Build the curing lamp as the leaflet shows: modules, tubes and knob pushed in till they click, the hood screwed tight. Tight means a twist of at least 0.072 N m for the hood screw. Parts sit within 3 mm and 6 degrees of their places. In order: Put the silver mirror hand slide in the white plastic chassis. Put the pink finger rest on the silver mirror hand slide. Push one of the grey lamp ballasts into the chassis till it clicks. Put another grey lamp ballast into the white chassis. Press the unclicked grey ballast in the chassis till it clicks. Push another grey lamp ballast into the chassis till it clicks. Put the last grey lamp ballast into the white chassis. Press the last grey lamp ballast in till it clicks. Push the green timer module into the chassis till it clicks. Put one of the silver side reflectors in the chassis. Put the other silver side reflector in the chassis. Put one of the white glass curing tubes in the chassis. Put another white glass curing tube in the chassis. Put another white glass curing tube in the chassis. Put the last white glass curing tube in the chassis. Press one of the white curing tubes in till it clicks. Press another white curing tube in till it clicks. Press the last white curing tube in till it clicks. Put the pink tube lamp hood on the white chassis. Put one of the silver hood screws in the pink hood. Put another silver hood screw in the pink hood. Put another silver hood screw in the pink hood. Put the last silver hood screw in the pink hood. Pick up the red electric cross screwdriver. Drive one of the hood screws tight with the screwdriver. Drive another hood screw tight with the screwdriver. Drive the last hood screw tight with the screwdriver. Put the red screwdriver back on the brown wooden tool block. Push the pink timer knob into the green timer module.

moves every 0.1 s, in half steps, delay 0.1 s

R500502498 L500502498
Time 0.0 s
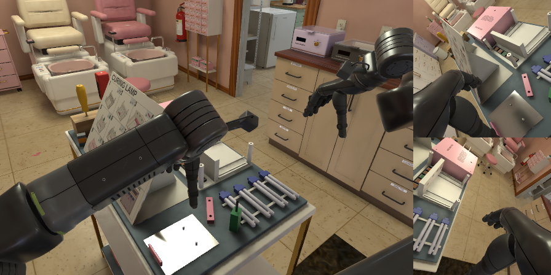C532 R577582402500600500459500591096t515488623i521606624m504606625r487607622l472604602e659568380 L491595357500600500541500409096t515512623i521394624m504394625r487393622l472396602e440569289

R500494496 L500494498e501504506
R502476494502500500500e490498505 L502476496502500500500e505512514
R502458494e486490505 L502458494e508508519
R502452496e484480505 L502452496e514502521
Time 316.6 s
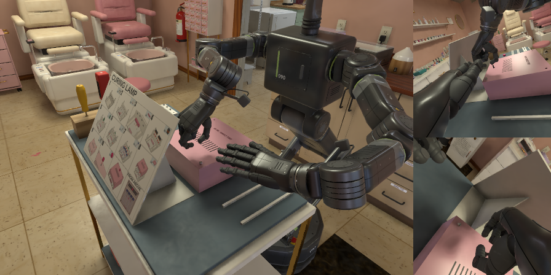C532 R494611419498599516420507440006t517531607i518562608m507543574r490540566l478540559e502566506 L533608378481585549580543457030t555396574i527356597m504346602r482355598l460378585e617585392

R471498610504500504500
R471498608504500504500e448500592
R471500610504500504500e454500596
R471500610504500504500e462498597
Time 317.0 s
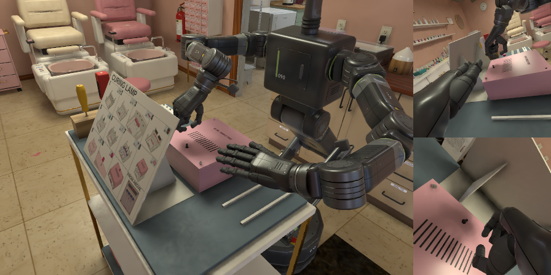C532 R488611441494598517420505440006t517531607i518562608m507543574r490540566l478540559e488566525 L533609378481585549580542457030t555396574i527356597m504346602r482355598l460378585e617585392

R471500608502500504500e470496596
R471500610502500504500
R471498608504500504500
R471498610503500506500
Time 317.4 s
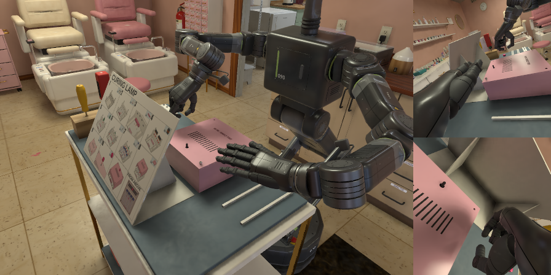C532 R482611463490598517420503440006t517531607i518562608m507543574r490540566l478540559e482566546 L533608378481585549580543457030t555396574i527356597m504346602r482355598l460378585e617585392

R471500606503500506500
R471504606502500504500
R471510604502500504500
R471520602502500504500
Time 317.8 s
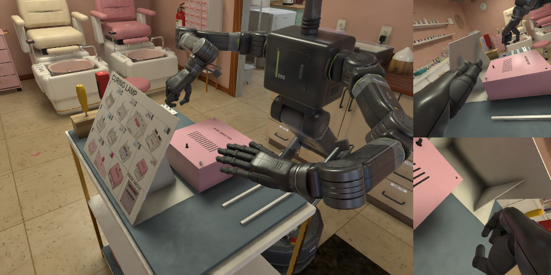C532 R475611485486597519420500440006t517531607i518562608m507543574r490540566l478540559e480567568 L533609378481585549580543457030t555396574i527356597m504346602r482355598l460378585e617586392

R474530596504500504500
R476538592504500504500
R476544588502500504500
R477548586502500504500
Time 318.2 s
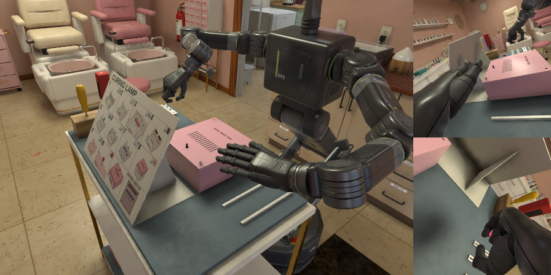C532 R469618507482596520420498440006t517531607i518562608m507543574r490540566l478540559e487572594 L533608378481585549580542457030t555396574i527356597m504346602r482355598l460378585e617585392

R477550586502500504500
R479548585501498506500
R479550585
R482548571500500504500
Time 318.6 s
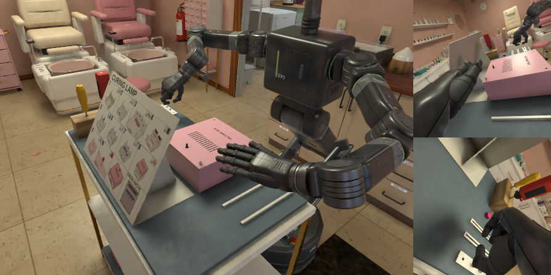C532 R465628523480596521421497439006t517531607i518562608m507543574r490540566l478540559e494574607 L533608378481585549580542457030t555396574i527356597m504346602r482355598l460378585e617585392

R485544553
R493540532500500502500
R497534514
R500520502
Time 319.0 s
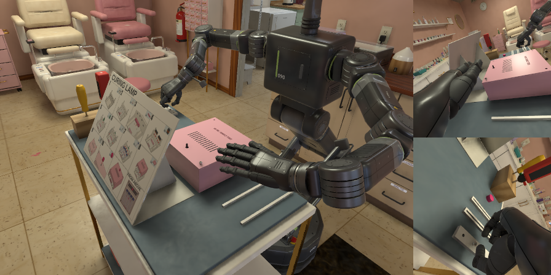C532 R461638534478595521421495439006t517531607i518562608m507543574r490540566l478540559e501575616 L533608378481585549580542457030t555396574i527356597m504346602r482355598l460378585e617585392

R502508498
hold
hold
hold
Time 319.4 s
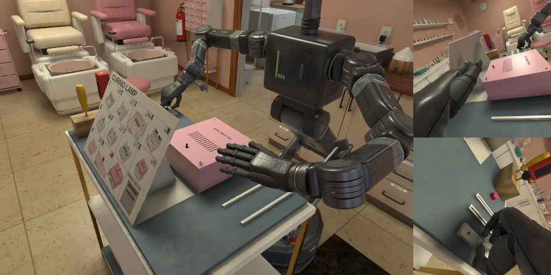C532 R461640534478595521421495439006t517531607i518562608m507543574r490540566l478540559e501576616 L533608378481585549580542457030t555396574i527356597m504346602r482355598l460378585e616585392

hold
hold
R502496500
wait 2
R502498500
hold
Rt500501500i500499500
Rt500505499i500495500
hold
Rt500504500i501495500
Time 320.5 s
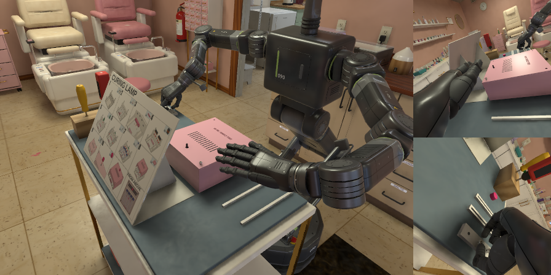C532 R461640534478595521421495439002t517534606i518560608m507543574r490540566l478540559e501576616 L533608378481585549580542457030t555396574i527356597m504346602r482355598l460378585e617585392

Ri501495500
Ri501495500
Rt500497499i500499499
Rt501501498i500498498m500500499r500500499l501500499
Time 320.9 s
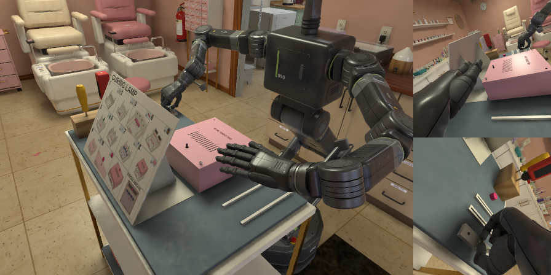C532 R461640534478595521421495439000t517535607i519555608m507543574r490540566l478540559e501576616 L533608378481585549580542457030t555396574i527356597m504346602r482355598l460378585e617585392

Rt501503498i500498498m500500497r500500497l501500497
Ri500497499
Rm500500497r500500497l500500497
Ri501496499m500500497r500500497
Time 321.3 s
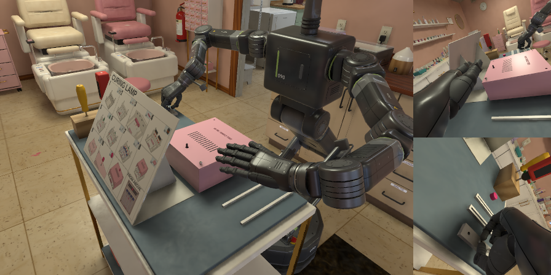C532 R461640534478595521421495439000t518535606i519555608m507543571r490540563l479540557e501576616 L533608378481585549580542457030t555396574i527356597m504346602r482355598l460378585e617585392

Ri501496498m500500497l500500498
Rt500504498m500500497r500501497l501501498
hold
R502492500m500500497l500501498
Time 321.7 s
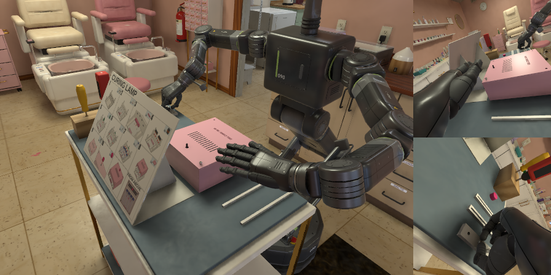C532 R461640534478595521421495439000t518535606i519554608m507543567r490540559l479540554e501576616 L533608378481585549580542457030t555396574i527356597m504346602r482355598l460378585e617585392

R502482500
R507462493m500501498r500501499
R515444483
R531436461
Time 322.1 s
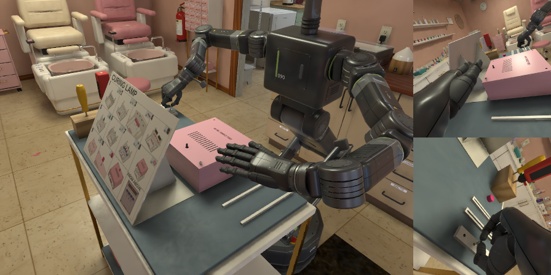C532 R462635533478595521421495439000t518535606i519554608m507544565r490541558l478541553e501575616 L533608378481585549580542457030t555396574i527356597m504346602r482355598l460378585e617585392

R549438440e458490448
R558442427
R561444425
R561446425
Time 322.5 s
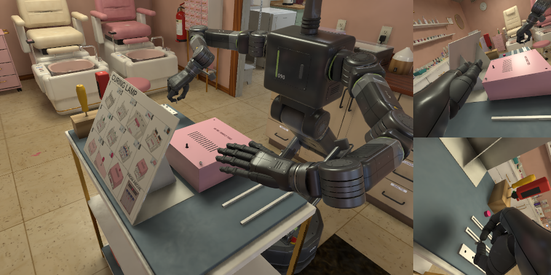C532 R472623520477595521421495439000t517535606i519554608m507544564r490541558l478541553e494573607 L533608378481585549580542457030t555396574i527356597m504346602r482355598l460378585e617585392

R561448423
R563456421e456478382
R565466417e465476369
R567478415e473484367
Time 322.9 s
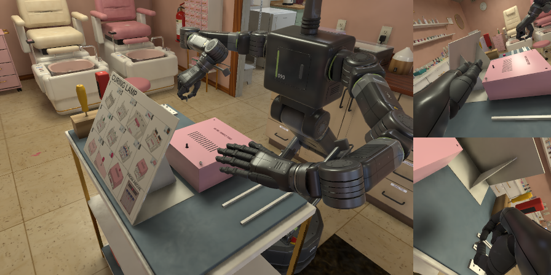C532 R484614504477595521421495439000t517535606i519554608m507544564r490541558l478541553e484571585 L533609378481585549580542457030t555396574i527356597m504346602r482355598l460378585e617585392

R570488414e485476364
R569494416e501448366
R567496415e515430371
R567496415e531424374
